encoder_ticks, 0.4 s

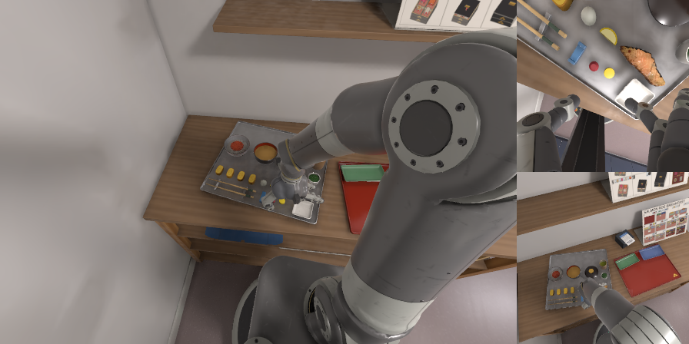R joints -21 9 4 140 -10 36 79, 368 143 78, 0 1 -100, 46 -89 0, 80, tips 0 -53 176, 30 123 158, 0 50 178, -30 125 156. Torso joints 748. Base. Camera 11 170 766, 56 11 -82, 19 -98 0
1806,2151,2089,3636,1935,2460,2945,80,0,-53,176,30,123,158,0,50,178,-30,125,156,748,0,0,2048

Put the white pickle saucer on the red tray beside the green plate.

1835,2156,2010,3645,1957,2450,3133,81,0,-53,176,30,125,157,0,51,178,-30,125,157,748,0,0,2048
